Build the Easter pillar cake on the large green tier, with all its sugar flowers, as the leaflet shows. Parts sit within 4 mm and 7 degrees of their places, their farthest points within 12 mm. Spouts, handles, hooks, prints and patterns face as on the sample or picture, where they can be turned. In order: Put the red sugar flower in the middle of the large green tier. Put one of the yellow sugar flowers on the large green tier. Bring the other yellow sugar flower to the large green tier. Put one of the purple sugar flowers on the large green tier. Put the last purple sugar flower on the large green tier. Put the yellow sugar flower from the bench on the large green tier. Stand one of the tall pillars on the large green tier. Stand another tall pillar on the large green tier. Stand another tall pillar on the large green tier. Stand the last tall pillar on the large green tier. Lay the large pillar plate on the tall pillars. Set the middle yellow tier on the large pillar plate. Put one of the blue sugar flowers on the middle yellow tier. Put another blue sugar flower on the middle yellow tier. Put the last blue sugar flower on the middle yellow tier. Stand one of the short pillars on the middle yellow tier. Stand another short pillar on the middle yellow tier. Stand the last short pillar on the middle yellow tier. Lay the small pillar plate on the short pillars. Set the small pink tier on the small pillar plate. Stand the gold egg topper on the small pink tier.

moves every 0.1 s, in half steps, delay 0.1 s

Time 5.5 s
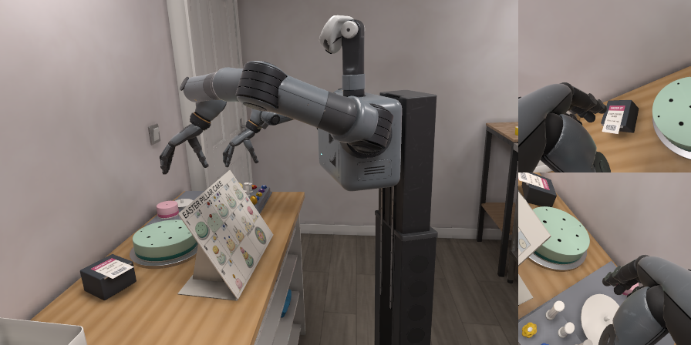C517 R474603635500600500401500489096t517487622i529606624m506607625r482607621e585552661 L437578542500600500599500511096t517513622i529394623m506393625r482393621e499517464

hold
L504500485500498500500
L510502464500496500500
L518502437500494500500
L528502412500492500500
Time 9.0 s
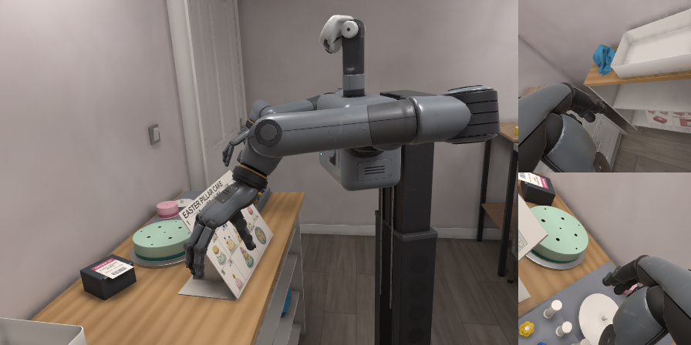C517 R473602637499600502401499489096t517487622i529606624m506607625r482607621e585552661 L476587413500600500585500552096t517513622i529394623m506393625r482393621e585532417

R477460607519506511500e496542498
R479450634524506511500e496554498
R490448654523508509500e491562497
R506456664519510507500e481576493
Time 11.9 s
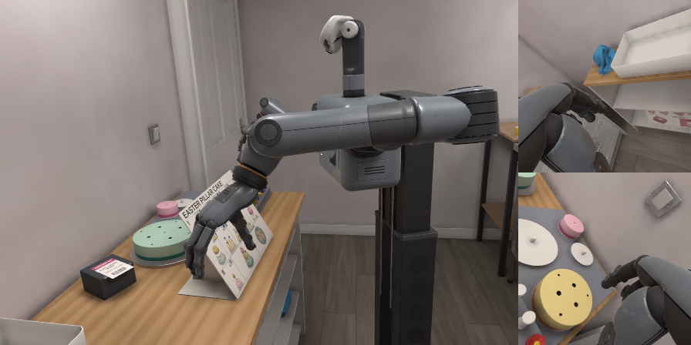C517 R482608713491599513401493485065t517490623i528598625m506544575r487540567e563595653 L476587413500600500585500552096t517513622i529394623m506393625r482393621e585533417

R502596503506464501500t500511500i499490499
R502592503506464501500t500509499i499490499
R501570502504468502500t500511500i500495500
R500552500504480502500t500512500i500494500
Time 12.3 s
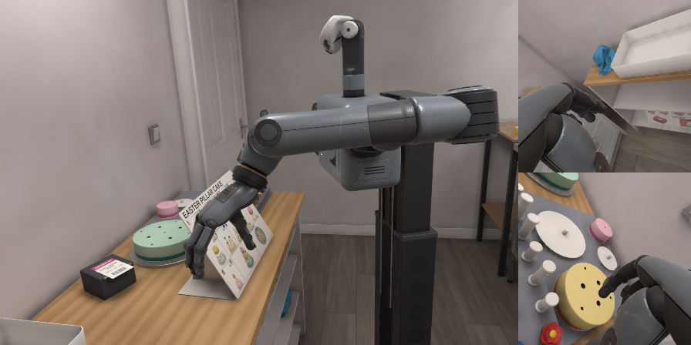C517 R482626714487598514408493460042t517505623i527583625m506544575r487541566e562598651 L476587413500600500585500552096t517513622i529394623m506393625r482393621e585533417

R500546500503492501500t500505500i500496500
R500532500t500503500
hold
Rt500502500
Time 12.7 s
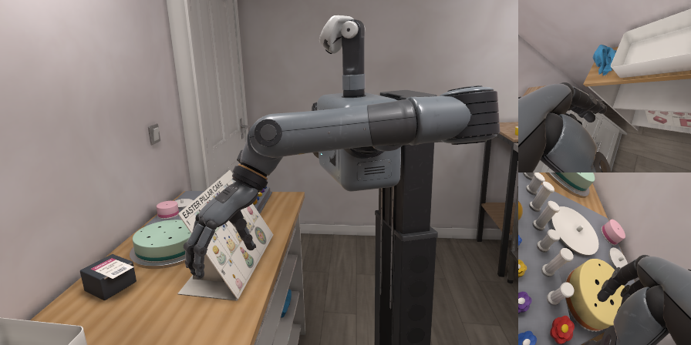C517 R482634714485598514411493454032t517513624i526578625m506544575r487541566e561599651 L476587413500600500585500552096t517513622i529394623m506393625r482393621e585533417

Rt500501500i500497500
Rt500499500i500499500
Rt500502500i500497500e514484510
Rt500501500i500501500e534462523
Re544444530
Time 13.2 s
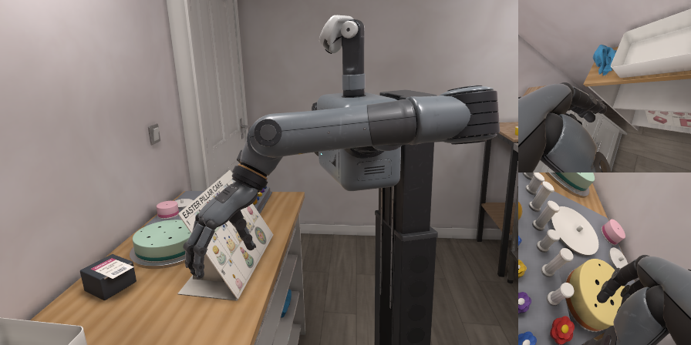C517 R481634714485598515411493455030t517514624i526576625m506544575r487541566e562598652 L476587413500600500585500552096t517513622i529394623m506393625r482393621e585532417

R503500501e540438531
Re532434529
Re523432528
R500500500e516430523
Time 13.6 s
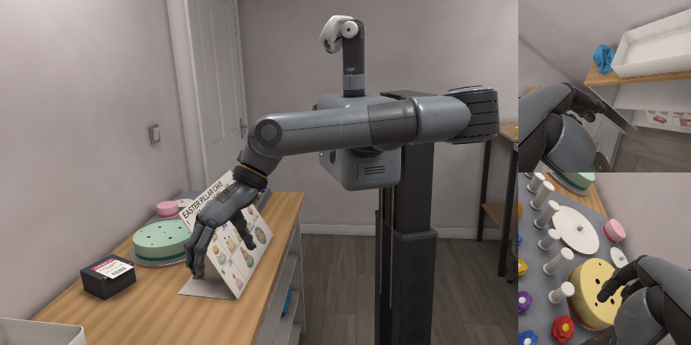C517 R482634714486598515411494455030t517515624i526577625m506544575r487541566e570584658 L476587413500600500585500552096t517513622i529394623m506393625r482393621e585532417

Re507446517
R502500499498500501500
hold
R501500502
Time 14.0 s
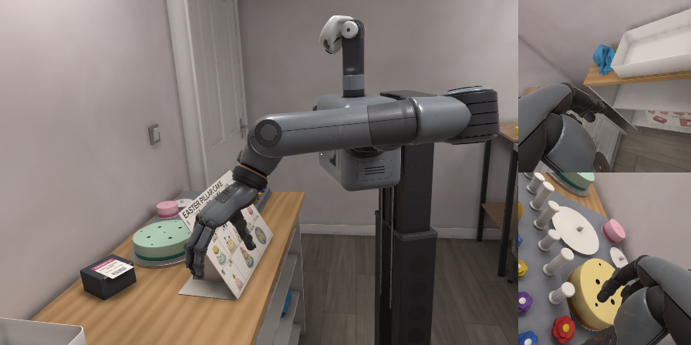C517 R482634714485598514411493455030t517515624i526577625m506544575r487541566e573574662 L476587413500600500585500552096t517513622i529394623m506393625r482393621e585533417

hold
R500502500
R494518499
R490536499
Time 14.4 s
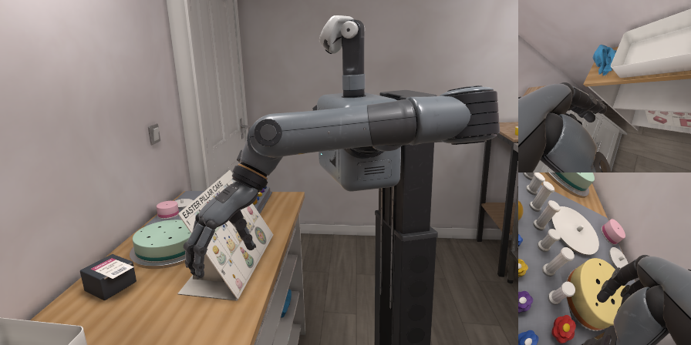C517 R482635714485598514411493455030t517515624i526577625m506544575r487541566e572574661 L476587413500600500585500552096t517513622i529394623m506393625r482393621e585533417

R490552499
R494562499
R499562498
R500554500t500502500i500499500
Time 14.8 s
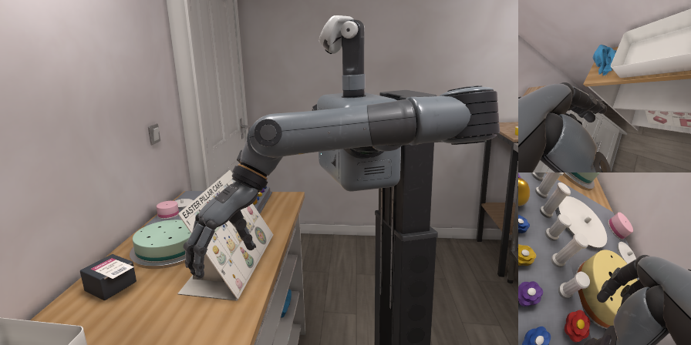C517 R480647714485598514411493455030t517515624i526577625m506544575r487541566e568579661 L476587413500600500585500552096t517513622i529394623m506393625r482393621e585533417

R500540500t499508500i499493500
R500526500t500512500i499489500
R502514499t500511500i499489500
Rt500502500i500499500
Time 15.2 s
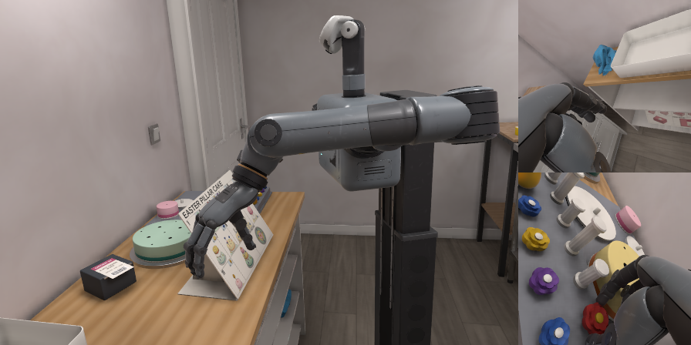C517 R480654714485598514411493455019t516522624i526570625m506544575r487541566e565584659 L476587413500600500585500552096t517513622i529394623m506393625r482393621e585533417

Rt501506498i499495498m500500498r500500498
R500504500t502512497i499489497m500500497r500500497
Rt503514496i499486496
Rt503515497i499485496m500500497r500500497
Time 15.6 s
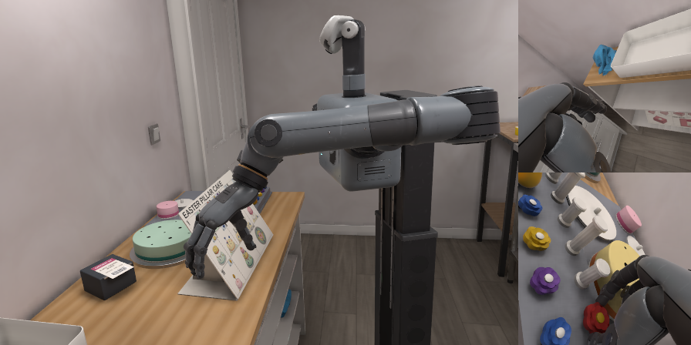C517 R480655714485598514411493455018t516523623i526570624m506544573r487541564e565584659 L476587413500600500585500552096t517513622i529394623m506393625r482393621e585533417

R500500500t503515497m500500497r500500497
R500482500m500500497e506484506
R499460498t503512498i499488497m500500497r500500497
R497434495t502507499i499492499m500500497
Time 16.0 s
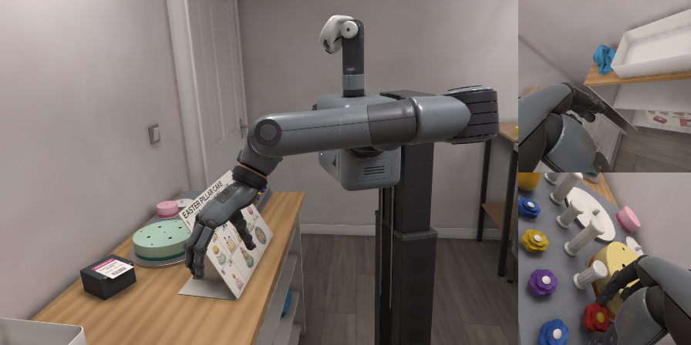C517 R480652714485598514411493455017t516523623i526569624m506544569r487541561e566583659 L476587413500600500585500552096t517513622i529394623m506393625r482393621e585532417

R493416486t502506499i499494499m500500497r500501497
R478412460m500500497
R460422433500498500500t502507499i499493498r500501498e526456509
R447448413500484500500t502509499i499491498m500501498r500501499e504468509
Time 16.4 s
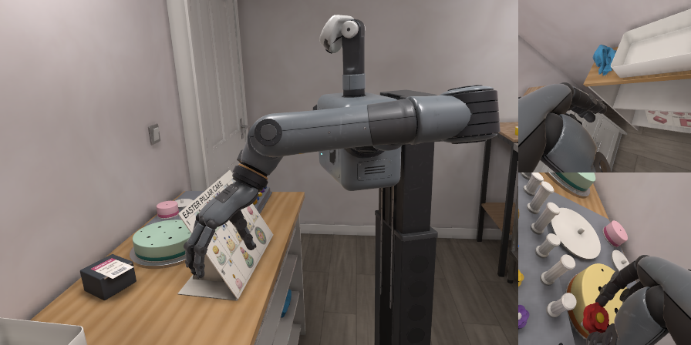C517 R476635707485598514411493455018t516523623i526570625m506544566r487542558e572575661 L476587413500600500585500552096t517513622i529394623m506393625r482393621e585532417

R439476401499468498500t502507499i499493498m500501498r500501499
R433492396498466501500
R432502394498472501500t502508499
R433504393500476500500e457494507
